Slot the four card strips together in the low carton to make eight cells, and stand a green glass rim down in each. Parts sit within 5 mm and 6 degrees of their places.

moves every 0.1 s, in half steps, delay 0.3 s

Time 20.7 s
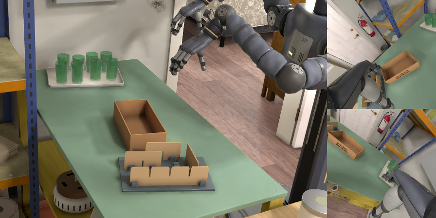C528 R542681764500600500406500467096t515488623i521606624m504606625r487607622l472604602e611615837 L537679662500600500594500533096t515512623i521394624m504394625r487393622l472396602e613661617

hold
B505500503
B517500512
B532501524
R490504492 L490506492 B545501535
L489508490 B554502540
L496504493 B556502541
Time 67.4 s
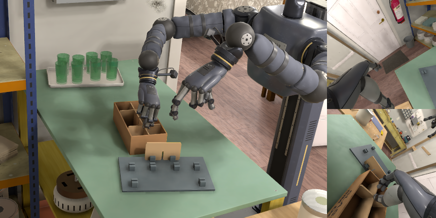C528 R504725641479597486533493406017t520530626i524561625m506562626r490540566l479539559e516675747 L533659548500600500586500551096t515512623i523394624m506394625r490460567l478461560e620650580

R500508502t499497500
Rt498497500
R498508500t498498500
R499510502t498498500
R499514502t498499501
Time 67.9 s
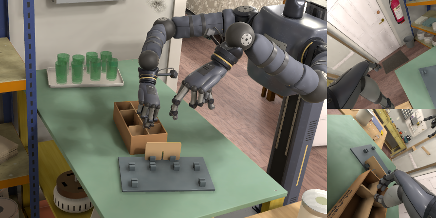C528 R504725641479597486533493406016t519530625i524561625m506562626r490540566l479539559e516675748 L532659548500600500586500551096t515512623i523394624m506394625r490460567l478461560e620650580

R499518502
R498520500t499499501
R498518500t499498501
R496518501
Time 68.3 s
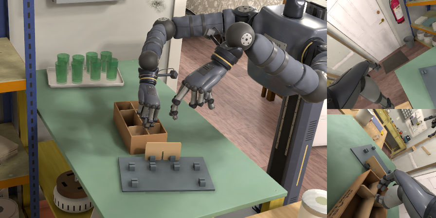C528 R504726641479597486533493406015t516531624i524561625m506562626r490540566l479539559e516675748 L532659548500600500586500551096t515512623i523394624m506394625r490460567l478461560e620650580

hold
Rt499497500
hold
hold
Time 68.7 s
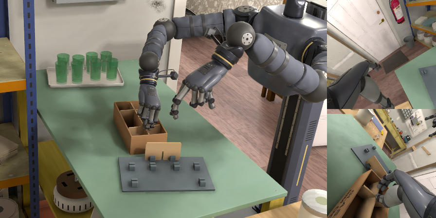C528 R505726641479597486533493406014t515533625i524561625m506562626r490540566l479539559e516676748 L533659548500600500586500551096t515512623i523394624m506394625r490460567l478461560e620650580

Rt499497501
hold
hold
hold
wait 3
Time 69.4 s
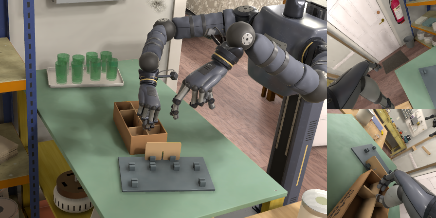C528 R505727641479597486533493406014t515532624i524561625m506562626r490540566l479539559e516676748 L533659548500600500586500551096t515512623i523394624m506394625r490460567l478461560e620650580

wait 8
Rt500497501
hold
hold
hold
hold
Rt501497501
hold
hold
hold
hold
hold
hold
Rt501498501
hold
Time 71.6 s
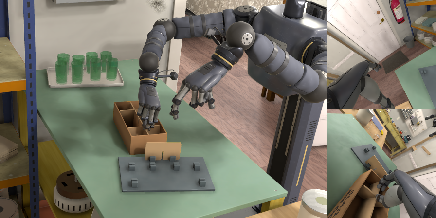C528 R505727641479597486533493406014t515533624i524561625m506562626r490540566l479539559e516676748 L533659548500600500586500551096t515512623i523394624m506394625r490460567l478461560e620650580

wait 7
R496520501
R496522501t501497501
R496524501
hold
hold
hold
hold
Rt502496501
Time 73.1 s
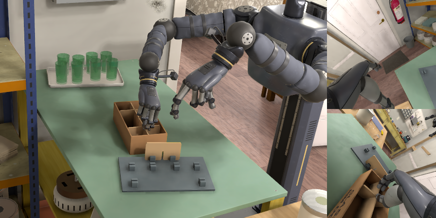C528 R505727641479597486533493406013t515533624i524561625m506562626r490540566l479539559e516676748 L533659548500600500586500551096t515512623i523394624m506394625r490460567l478461560e620650580

hold
hold
R496524501
hold
hold
Rt503496502
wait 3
Rt503496501
hold
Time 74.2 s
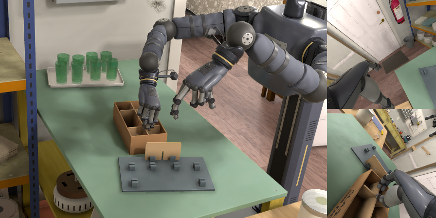C528 R505727641479597486533493406014t515533624i524561625m506562626r490540566l479539559e516676748 L533659548500600500586500551096t515512623i523394624m506394625r490460567l478461560e620650580

hold
hold
Rt503495501
hold
hold
hold
hold
Rt504495501
hold
hold
hold
Rt504496502
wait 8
R498514500
R498498500
R498468499
R504440493499502496500t502494501i500502500m500502500
R524444465500508490500t498499500e498470466
R544470436504514483500t497501499i500502500e503476437
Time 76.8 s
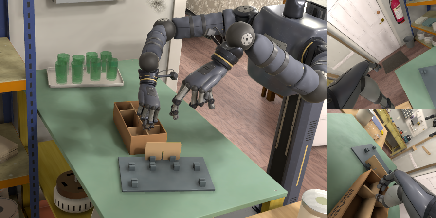C528 R504726641479597487533494406016t517531625i524561625m506562626r490540566l479539559e516675747 L532660547500600500586500551096t515512623i523394624m506394625r490460567l478461560e620650580

R553492415504518476500e510490415
R556504410504518474500t498502499
R546518427503514479500
R533528451502510485500
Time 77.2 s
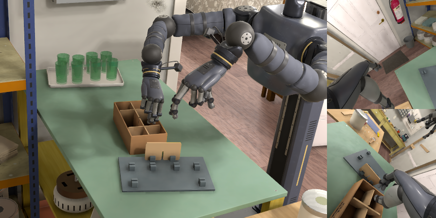C528 R509717634486598488527492404020t517528625i524563625m506563626r490540566l479539559e516671741 L532659548500600500586500551096t515512623i523394624m506394625r490460567l478461560e620650580

R517528475501506494500
R504522493
R500512500
R500506502
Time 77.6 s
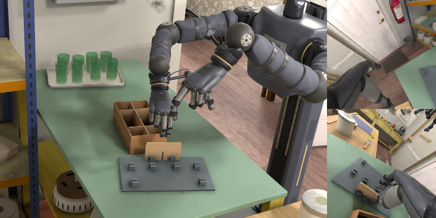C528 R520721618501600492515492401018t515530624i524563625m506564626r490540566l479539559e520673724 L532659547500600500586500551096t515512623i523394624m506394625r490460567l478461560e620650580

R500502502500500500500
hold
hold
R500510500
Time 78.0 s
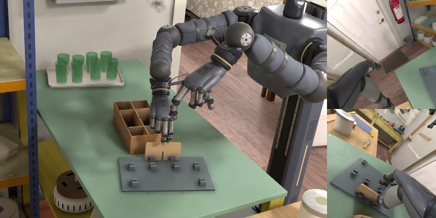C528 R520723617501600492514492401018t515530624i524563625m506564626r490540566l479539559e520674724 L532659548500600500586500551096t515512623i523394624m506394625r490460567l478461560e620650580

R500522500
R500534500
R500536500t500504500i500496500m500495500
R500526500t500505500m500494500
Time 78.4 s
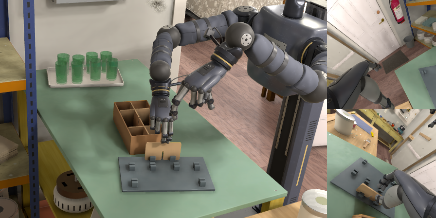C528 R520725618501600492514492401018t515530624i524563625m506564626r490540566l479539559e520676724 L532659548500600500586500551096t515512623i523394624m506394625r490460567l478461560e620650580

R500512500t500505500i500495500m500494500
Rt500505500i500495500m500494499
R500500502t500504500i500495500m500494500
Rt500504500i500495500m500495500
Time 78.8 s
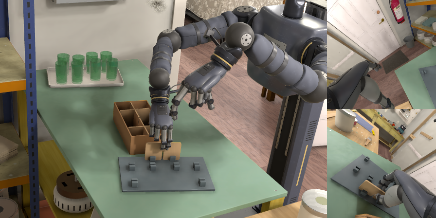C528 R520731617501600492514492401009t515535624i524559625m506558626r490540566l479539559e521679723 L532659547500600500586500551096t515512623i523394624m506394625r490460567l478461560e620650580

R500496500i500495500m500499500
R500482500t500504498i499499499m500498498e496484501
R500460500t501511496i499497498m500495497r500500498l500500498e494474499
R500430500t502517494i498494497m499492496r500500497e492464502
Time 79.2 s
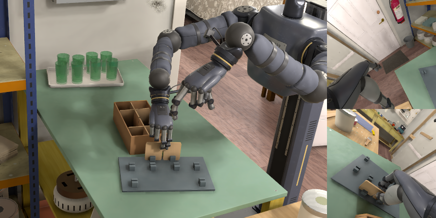C528 R520731618501600492514492401002t515537625i524554626m506554626r490540566l479539559e521679724 L532659548500600500586500551096t515512623i523394624m506394625r490460567l478461560e620650580

R500410502t502517494i498493497m499492496l501500497e491454506
R494410516500498500500m499492496r500500497e489454513
R485424532500496500500i498492497r500500497l501501498e487464530
R469450557500494500500i499492497l501500498e484480551
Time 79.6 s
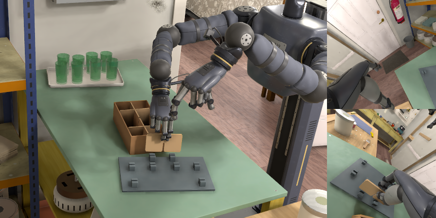C528 R520720617501600492514492401000t515540624i524554625m506553625r490540563l478539558e520674724 L532659547500600500586500551096t515512623i523394624m506394625r490460567l478461560e620650580

R456478581501490498500r500500497l500500498e484498568
R449494595501488498500e485506582
R449500601500488500500r500501497l500500498
R447500602500488500500
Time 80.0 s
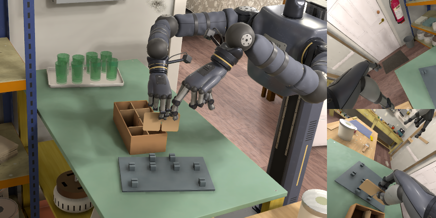C528 R514706629501600492519492402000t515540624i524554625m506553625r490540560l479540555e516666734 L532659547500600500586500551096t515512623i523394624m506394625r490460567l478461560e620650580

R450500597500490500500
R457510583502490500500t501515494r499501499l500501499
R466518564502492500500
R482524535e504510526
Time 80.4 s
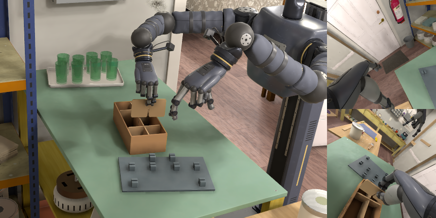C528 R504706648502600492526492404000t515540624i524554625m506553625r491541558l479540553e515668748 L532659548500600500586500551096t515512623i523394624m506394625r490460567l478461560e619651580

R495526512r500501499l500501499e502506510
R500518500e500500498
Re500502498
hold
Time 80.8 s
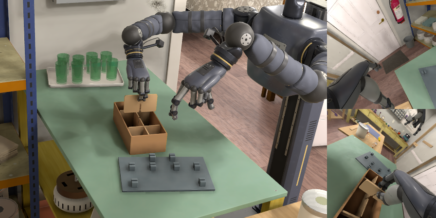C528 R498710659502600492530492405000t515540624i524554625m506553625r490542557l478541552e515671758 L532659548500600500586500551096t515512623i523394624m506394625r490460567l478461560e620650580

hold
R500506500500496500500
R500514500498494500500
R500520500498496500500
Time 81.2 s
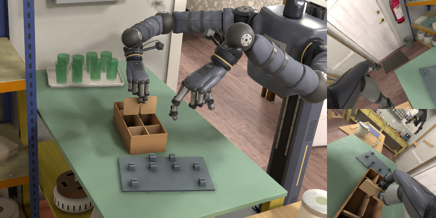C528 R498711659502600493530492405000t515540624i524554625m506553625r490542556l478541551e515672758 L532660547500600500586500551096t515512623i523394624m506394625r490460567l478461560e620650580

R500524502500498500500
R500530502500498500500
R500534500
R500534500
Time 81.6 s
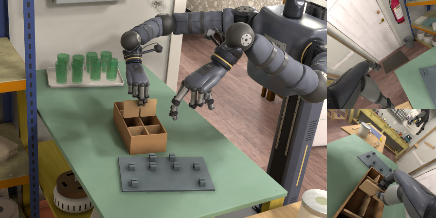C528 R498715659502600492533492406000t515540624i524554625m506553625r490542556l478541551e516674758 L532659548500600500586500551096t515512623i523394624m506394625r490460567l478461560e620650580

R500538500 L500500500
R500538500
R500532500t501511496i499494498m500494497
Rt500504499i500498499m500498499
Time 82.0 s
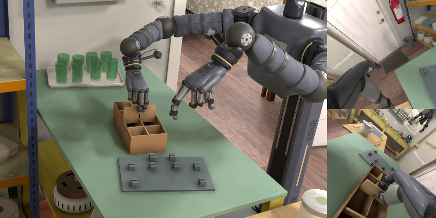C528 R498722659502600492534491406000t515540624i524554625m506553625r490542556l478541551e516677758 L533659548500600500586500551096t515512623i523394624m506394625r490460567l478461560e620650580

Rt500499500i500501500m500501500
Rt500498500i500503500m500502500
Rt500497500i500504500m500503500
Rt500496500i500504500m500504500
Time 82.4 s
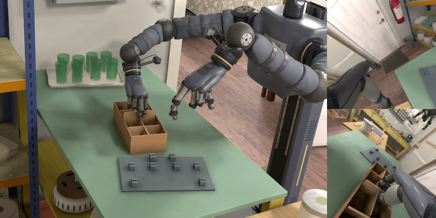C528 R498726659502600492534491406001t515538624i524554625m506554625r490542556l478541551e517679757 L532659548500600500586500551096t515512623i523394624m506394625r490460567l478461560e620650580

Rt500495500i500504500m500505500r500500503l500499501
Rt500495500m500504500r500499504l501498505
R500496500t500495500r500500505l500499504
R500474500r500500504l500499503
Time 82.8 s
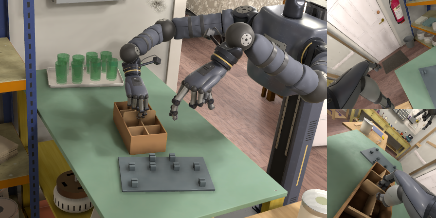C528 R498726659502600492534492406007t515536624i524558625m506558625r490542556l478541551e517679757 L532659548500600500586500551096t515512623i523394624m506394625r490460567l478461560e620650580

R501452496t500499500i500501500r500500503l500500502e493470498
R503450489t500501500e494470493
R507468486r500500502l501500502
R505494488
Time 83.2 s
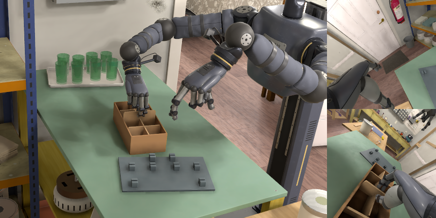C528 R498721659502600492534491406015t515531624i524560625m506561625r490542562l478539556e516676757 L532659548500600500586500551096t515512623i523394624m506394625r490460567l478461560e620650580

R501516496l500500502
R498528500r500499501l500500502
R500530500
R502532500r500499501
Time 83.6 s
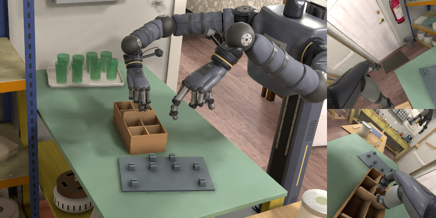C528 R499718657502600492534492406014t515532624i524561625m506561625r490542564l479539558e516674756 L532659547500600500586500551096t515512623i523394624m506394625r490460567l478461560e620650580

R502536500t500500501r500499501
R500534498
R500530498
R500522498t501499501
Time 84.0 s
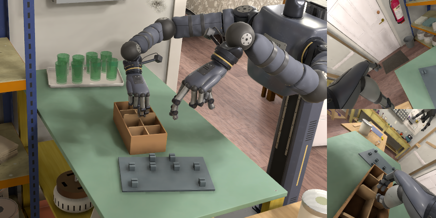C528 R499724657502600492534491406013t515533624i524561625m506561625r490541565l478539560e516678755 L533659548500600500586500551096t515512623i523394624m506394625r490460567l478461560e620650580

hold
Rt500497501
Rt500496501
hold
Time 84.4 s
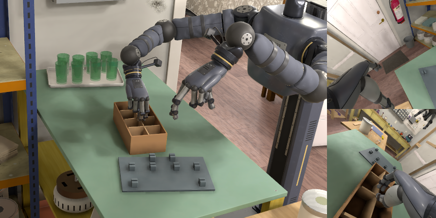C528 R499727656502600491533491406011t515535624i524561625m506561625r490540566l478539560e517679755 L533659548500600500586500551096t515512623i523394624m506394625r490460567l478461560e620650580

hold
R500502502t500495501
R500486502
R498456507500502500500t500495501
R495432520500504500500t500495500i500504500m500505500e493462522
R486446553500510500500t500489499i500512500m500513500
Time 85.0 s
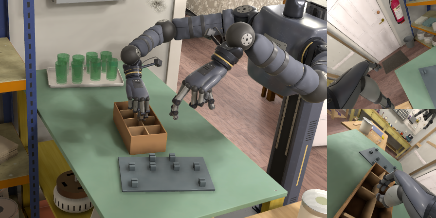C528 R499726656502600492534492406015t515531625i524561625m506561625r490540566l479539560e517679755 L532660547500600500586500551096t515512623i523394624m506394625r490460567l478461560e620650580

R476474586502516500500t500482499i500520500m500520500
R468492605502520500500t500481499i500520500m500520500
R467496609502520500500t500487500
R469496609502520500500t500494500e529488592
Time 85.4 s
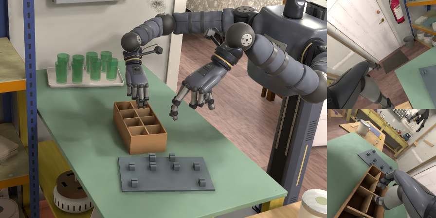C528 R496715667501600493527492404038t515520624i524573625m506573625r490540566l479539560e517673765 L533659547500600500586500551096t515512623i523394624m506394625r490460567l478461560e620650580

R471496608504520499500e531482585
R469496609504520499500e533484576
R467496609502520500500e539486575
R467498609501520498500e539488567
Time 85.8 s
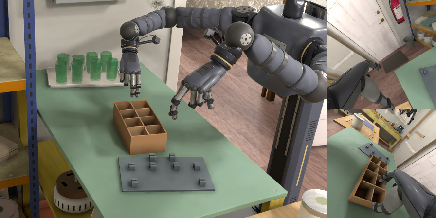C528 R489715691500600494512494401063t515508624i524585625m506586625r490540566l479539560e522671785 L532659548500600500586500551096t515512623i523394624m506394625r490460567l478461560e620650580

R469498607504520499500e540486560
R469498607504522499500e541484556
R469496607502522500500
R467496609502520500500
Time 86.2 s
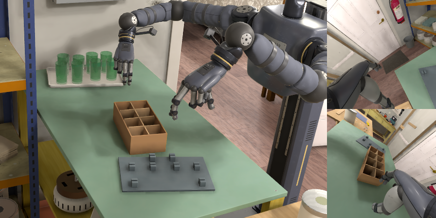C528 R482714714500600495496495400063t515508624i524585625m506586625r490540566l479539560e531668800 L532659548500600500586500551096t515512623i523394624m506394625r490460567l478461560e620650580

R467496609504520499500
R469498609504520499500
R469496607502520500500
R467496607502520500500
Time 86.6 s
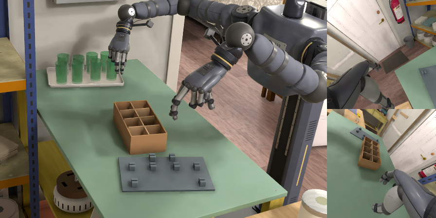C528 R475713738500600497480497402063t515508624i524585625m506586625r490540566l479539560e540665810 L532659548500600500586500551096t515512623i523394624m506394625r490460567l478461560e620650580

R467496607504520499500
R470500604504520501500
R474506593502518501500
R483520564502512500500
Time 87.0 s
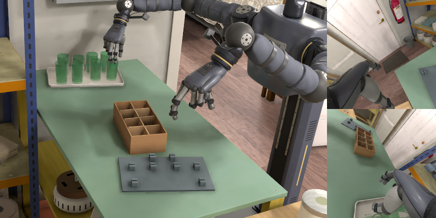C528 R469713758500600498468498405063t515508624i524585625m506586625r490540566l479539560e544663815 L532659548500600500586500551096t515512623i523394624m506394625r490460567l478461560e620650580

R491532529502506500500
R496528509
R498512500
hold
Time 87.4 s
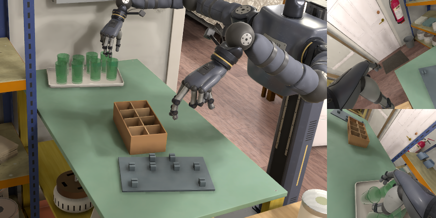C528 R464716775500600500457500410063t515508624i524585625m506586625r490540566l479539560e547662817 L532659548500600500586500551096t515512623i523394624m506394625r490460567l478461560e620650580

hold
hold
hold
R500512500 L497502513505500503500t500496501i501507501m500504500
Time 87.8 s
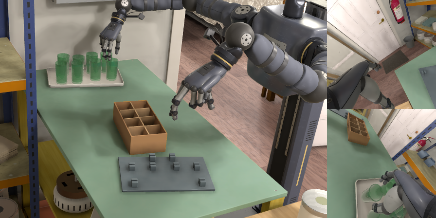C528 R464718775500600500457500410063t515508624i524585625m506586625r490540566l479539560e547662817 L532659548500600500586500551096t515512623i523394624m506394625r490460567l478461560e620650580

R502524500 L495502530509498504500t500488501i501515501m500512500
R502536500 L492504543516496506500i500514501m500512500
R501540498t500506500i500495500m500496500 L488504552518498508500t500487500i500511500m500512500
R500530498t500507500i500494500m500495500 L487506555521498509500t500488500i500510500m500512500
R500512500m500495500 L489506556520498507500t500494500i500504500m500511500
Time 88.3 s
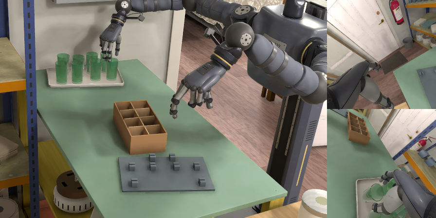C528 R464721775500600500457500410063t515508624i524585625m506586625r490540566l479539560e547663817 L532660552498600505585499552085t515504624i524406626m506402625r490460567l478461560e620652579

Rt500505500i500495500m500495500 L489506556520496507500t500494500i500504500m500505500
Rt500504500i500495500m500495500 L489506556519496510500t500498500i500501500m501500500
R500500500t500499500i499500500m500495500 L489506556521498509500t500491500i500504500m500502500r500500498l501500499
R500496500i499500500m500499500 L489506554521498509500t500498500i500501500m500501500r500500499l501500500e503518497
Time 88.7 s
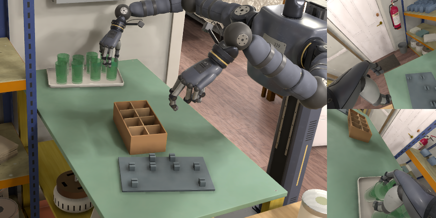C528 R464727775500600500457500410052t515514624i524580625m506581625r490540566l479539560e546664816 L529661564492598519585497553062t515493624i524416626m506416625r490460567l478461560e620656579

R500480500t501508499i499497500m500498499r500500499l500500499 L487506555521498509500t500491499i500504499m500506499r500500498l500500499e505514497
R500458500t501518498i500492500m500495499r500500497l501500497 L489508556518498508500t500502500i500499500m500501500r500500501l500500501e504520499
R500426500t501522497i499490499m500492498 L491508556520496507500i500499500
R501400498i499489499m500491498r500500497 L489506556521496509500r500500501
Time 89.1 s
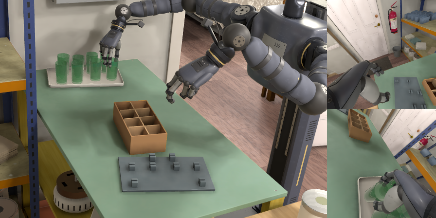C528 R464726775500600500457500410050t515513624i523579625m506578625r490540566l479539560e547664817 L525662577484593533584495555054t515487624i524418626m506417625r490460565l479461559e622660578

R503394495497502497500t501520496i499487498m500488497r500500497l501500498 L489506554521498509500
R503402489496504493500l500500498 L489506556521498509500
R506428476492508485500r500500497l500500498 L489508556519498510500
R509452461488514478500m499490497r500500497l500500498 L487508557518498508500
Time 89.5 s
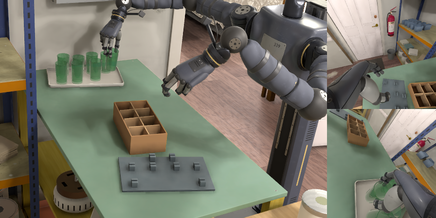C528 R464712775500600500457500410046t515517624i524578626m506578625r490540563l479539557e547662817 L523663588478587544583492556055t515488624i524418625m506418625r490460566l479461560e621664578

R511470452485516473500e478498485 L487508557520498507500
R514478447485518471500t502521496i498489498r500501498l500501498e480498484 L487508557521496509500
R515480445484518469500e482502486 L489508556521496509500
R515482445484518469500e480502486 L491508556521498509500
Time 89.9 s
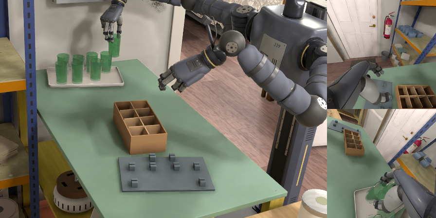C528 R465696770510599494451500413046t515516624i524577626m507577625r490540559l479539554e545661815 L520664601472578556582490556055t515488624i524418625m506418625r490460566l479461560e621670579

R514482447484518469500m500490498r499501499l500501499 L489508556518498508500
R514482447484518469500 L487508557518498508500
R516482447482518469500 L487506557521498509500e496526509
R516482447482518469500r500501499l500501499 L489508556521496509500
